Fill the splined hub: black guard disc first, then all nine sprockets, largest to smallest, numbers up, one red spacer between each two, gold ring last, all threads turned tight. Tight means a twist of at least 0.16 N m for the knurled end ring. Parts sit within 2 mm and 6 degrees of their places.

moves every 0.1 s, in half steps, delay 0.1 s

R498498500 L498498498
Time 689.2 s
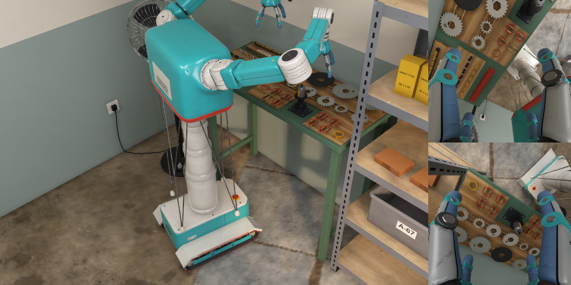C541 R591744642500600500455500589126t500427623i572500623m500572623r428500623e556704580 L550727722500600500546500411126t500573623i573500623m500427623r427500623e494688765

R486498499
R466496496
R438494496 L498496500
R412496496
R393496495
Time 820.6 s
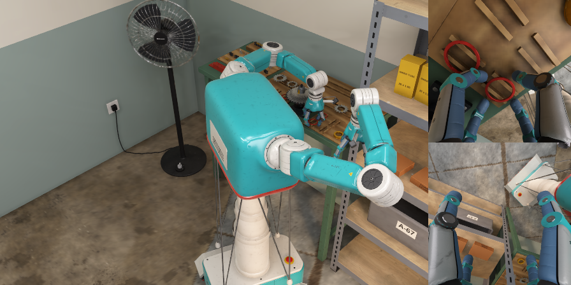C541 R600756524500600500470500595126t500427623i572500623m500572623r428500623e595723455 L591817649500600500564500423051t500532624i532500623m500468623r468500623e550762709

Lt500495498i493500498m500507498r507500498
Lt500498500i494500500m500501500r502500500
Lt500496499i496500499m500504499r504500499
Lt500495499i495500499m500505499r505500499
Lm500506498r506500498
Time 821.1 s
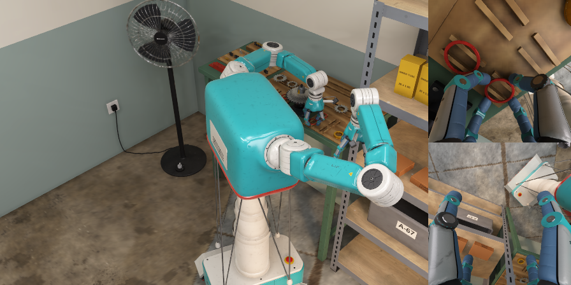C541 R600756524500600500470500595126t500427623i572500623m500572623r428500623e595723455 L591817649500600500564500423040t500526623i526500623m500472623r473500623e550762709

hold
hold
L501482492
L505462484
L507436482
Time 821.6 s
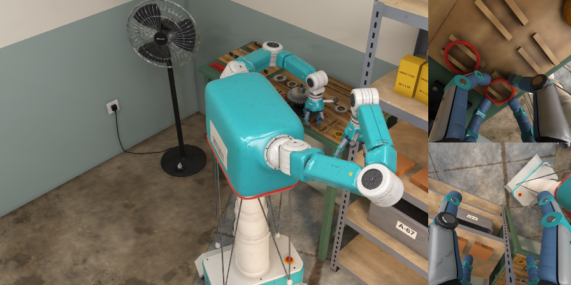C541 R600756524500600500470500595126t500427623i572500623m500572623r428500623e595723455 L592815648500600500564500423039t500525623i526500623m500473623r473500623e552761708

L503414486
L501398492e512440497
L498392502
L491396519
L485410539
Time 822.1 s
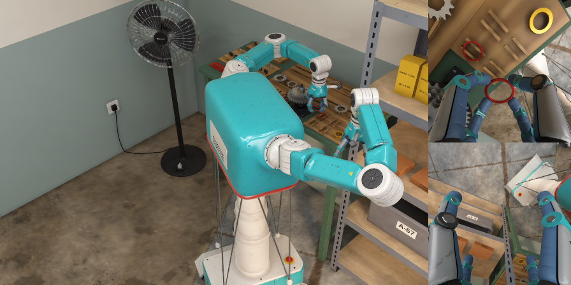C541 R600756524500600500469500595126t500427623i572500623m500572623r428500623e595723455 L592791646500600500564500423039t500525623i526500623m500473623r473500623e553746707

L475444570498500500500
L466478588
L466496588
L473500574
L480500555
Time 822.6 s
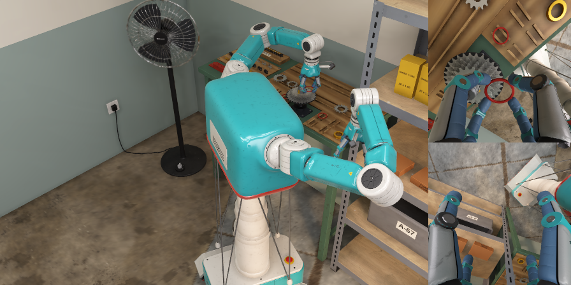C541 R600756524500600500469500595126t500427623i572500623m500572623r428500623e595723455 L586781666500600499564499423039t500525623i526500623m500473623r473500623e534741718

L483498541
L486500533
L490502527502500502500
L493510518
L495518512
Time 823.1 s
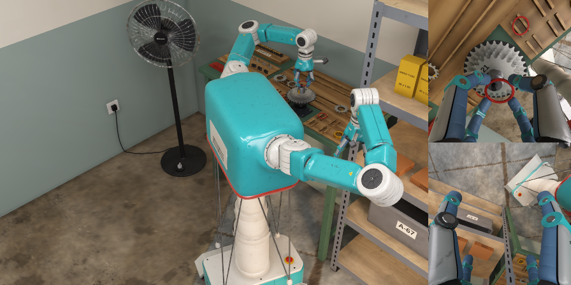C541 R600756524500600500470500595126t500427623i572500623m500572623r428500623e595723455 L582782676499600500564500423039t500525623i526500623m500473623r473500623e526741720

L496522506
L498520500
L498512498
hold
hold
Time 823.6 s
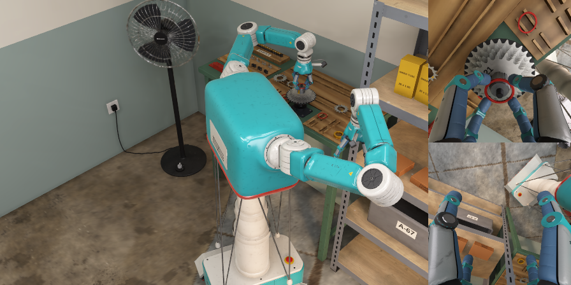C541 R600756524500600500470500595126t500427623i572500623m500572623r428500623e595723455 L582787677499600500564501423039t500525623i526500623m500473623r473500623e525743721

hold
L500498500500500498500
L500500500
L498504498
L498506498
L500508500
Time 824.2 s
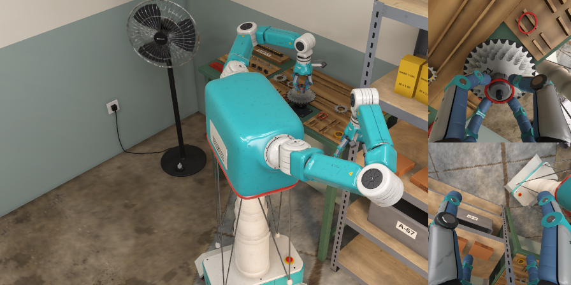C541 R600756524500600500469500595126t500427623i572500623m500572623r428500623e595723455 L582788677500600500564500423039t500525623i526500623m500473623r473500623e525743721

L500510500
L498510500
L498510500
L498508500t500497499i496499498m499505498r506499498
L500508498i496499498m499505498r506499498
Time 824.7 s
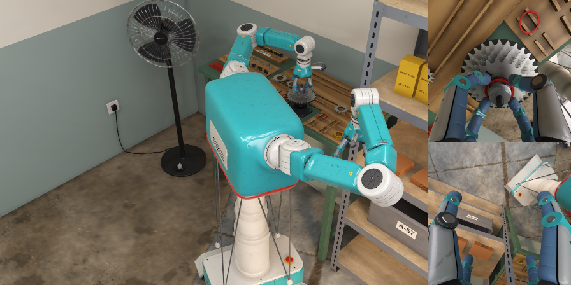C541 R600756524500600500469500595126t500427623i572500623m500572623r428500623e595723455 L582792677500600500564500423039t500525623i526500623m500473623r473500623e524744721

L500508498i496499499m499505499r506499499
L498506500
L498500500i496499499m499505499r505499499
Li495499499m499506499r505499499
Li495499498m499506498r505499498
Lt500498500i496499499m499505499r504499499
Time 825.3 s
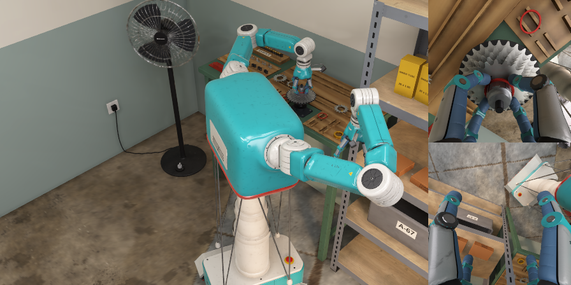C541 R600756524500600500470500595126t500427623i572500623m500572623r428500623e595723455 L582793677500600500564500423039t500525623i526500623m500473623r474500623e524745721

Lt500499500i499500500m500501500r501500500
Lt500501500i501500500m500499500r499500500
Lt500502500i502500500m500497500r498500500
Lt500504500i504500500m500496500r497500500
Lr497500500
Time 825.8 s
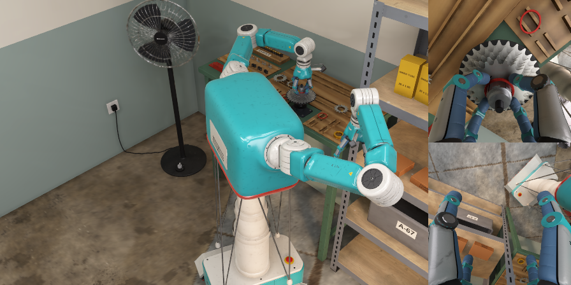C541 R600756524500600500470500595126t500427623i572500623m500572623r428500623e595723455 L582793677500600500564500423044t500528623i528500623m500470623r472500623e524745721

Lr497500500
Lr497500500
L500496500t500504500i504500500m500496500r495500500
L500480500t500512500i512500500m500486500r488500500
L502462498t500514500i514500500m500485500r487500500
L516446493m500490500
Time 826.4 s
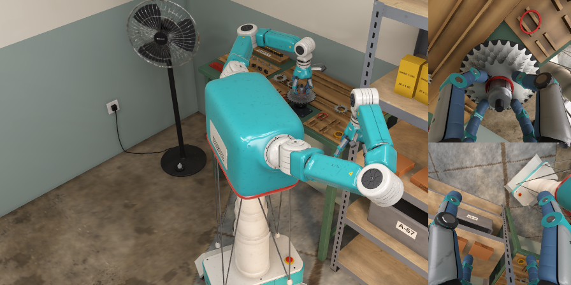C541 R600756524500600500470500595126t500427623i572500623m500572623r428500623e595723455 L582792677500600500564500423055t500534623i534500623m500465623r466500623e525745721

L537442484r494500500
L564460474500498500500
L584484464500496500500t500501500
L594496460500496500500
L594498460500496500500
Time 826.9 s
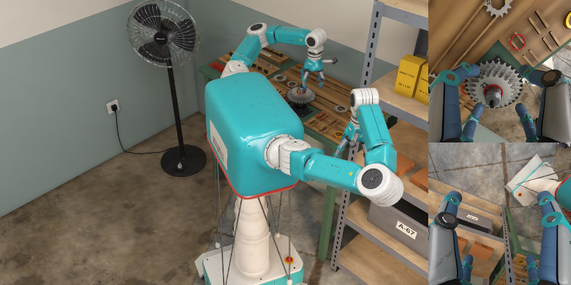C541 R600756524500600500470500595126t500427623i572500623m500572623r428500623e595723455 L597782670500600500565500424075t500544623i545500623m500455623r456500623e544744713

L594498460500496500500e581494447
L594500462500496498500e574478443
L594504462500496498500e570482439
L592512462500496498500
L588526462500496498500
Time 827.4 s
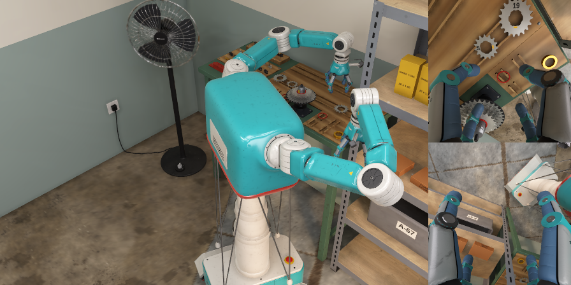C541 R600756524500600500469500595126t500427623i572500623m500572623r428500623e595722455 L620782661499600500568500427076t500545623i545500623m500455623r456500623e561741701

L584536464502496498500
L572556469502496500500
L559570476500496498500
L537580486500496498500
L520580493
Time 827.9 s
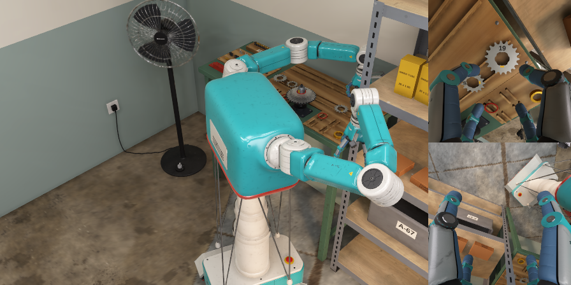C541 R600756524500600500470500595126t500427623i572500623m500572623r428500623e595723455 L642797651499600500571500429076t500545623i545500623m500455623r456500623e576749680

L508566497
L502544500
L498520500
L498504500
hold
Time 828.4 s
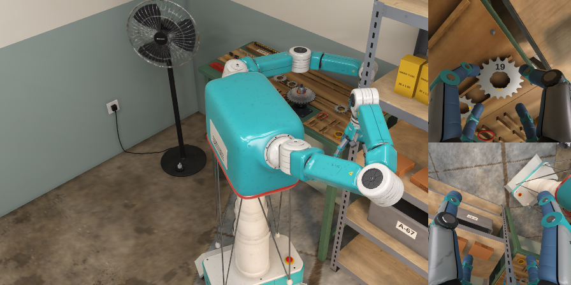C541 R600756524500600500469500595126t500427623i572500623m500572623r428500623e595723455 L644810651500600500571500430076t500545623i545500623m500455623r456500623e577754678

hold
L498512500
L498524502500502500500
L498528502
L498522500
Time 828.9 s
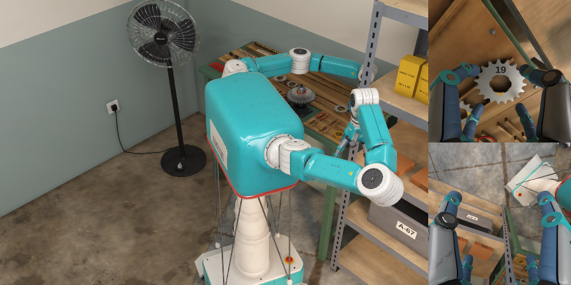C541 R600756524500600500470500595126t500427623i572500623m500572623r428500623e595723455 L644814651500600500571500429076t500545623i545500623m500455623r456500623e577756678

L498512500
L498502500
hold
Li496500500m500504500
Li489500500m500511500
L498500500t500494499i492500499m500508499r508500499
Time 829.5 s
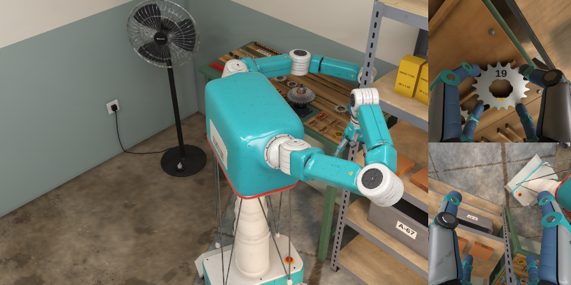C541 R600756524500600500470500595126t500427623i572500623m500572623r428500623e595723455 L644816651500600500571500429074t500545623i542500623m500458623r455500623e576757678

Lt500493499i493500499m500507499r510500499
Li495500499m500505499r510500499
Lt500492499i491500499m500508499r511500499
Lt500493500i490500499m500509499r511500499
L500506500t500493499i489500498m500510498r513500498
Lt500492499i487500498m500512498r514500498
Lt500491498i486500497m500513497r516500497
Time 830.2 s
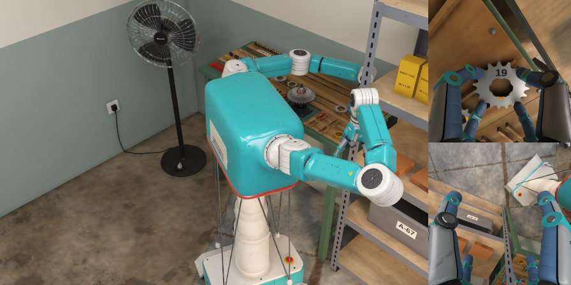C541 R600756524500600500470500595126t500427623i572500623m500572623r428500623e595723455 L644816651500600500571500429063t500539623i539500623m500462623r460500623e577757678

Lt500490498i484500497m500515497r517500497
Lt500489497i483500496m500516496r519500496
Lt500488497i481500495m500517495r520500495
L498504500t500487497i480500495m500519495r521500495
L498488500
L498468500
L500434498
L498410498500498500500
L494398500500490500500
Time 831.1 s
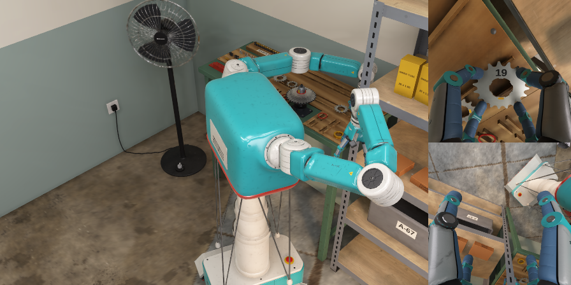C541 R600756524500600500470500595126t500427623i572500623m500572623r428500623e595723455 L644807651500600500571500429063t500539623i539500623m500462623r460500623e577751679

L486396505500484500500
L461408515500480500500
L433426524500478500500
L414448536500474500500
L404466538498472500500
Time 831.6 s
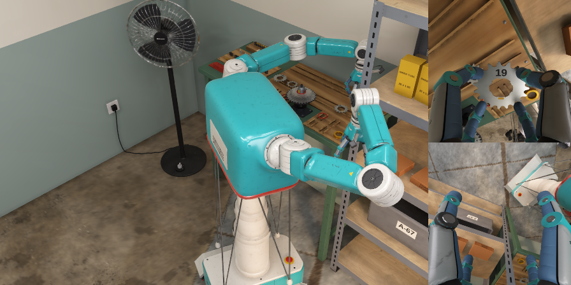C541 R600756524500600500469500595126t500427623i572500623m500572623r428500623e595723455 L636786654500600500580500440063t500539623i539500623m500462623r460500623e572742687

L400482539498472500500
L398490539500470500500
L398494539500470502500
L398496539500472502500
L402498539500472502500
